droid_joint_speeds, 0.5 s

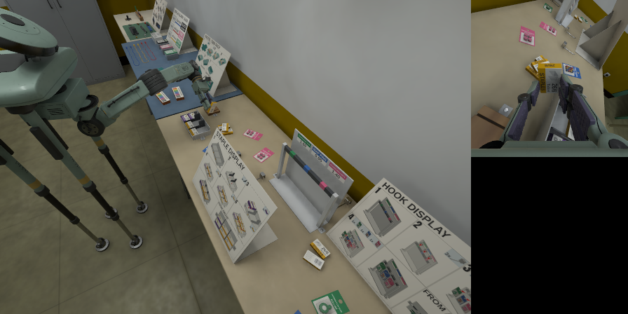R joints 0 119 -116 82 -95 112 101, 783 163 112, 34 -74 -57, -64 -63 44, 35. Torso joints 619. Base. Camera 799 -942 847, 8 68 -73, 99 -13 -2

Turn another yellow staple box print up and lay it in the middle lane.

[0.27, 0.07, 0.25, 0.19, 0.24, -0.14, -1.17, 1.00, 0.000, 0.000, 0.000, 0.000]
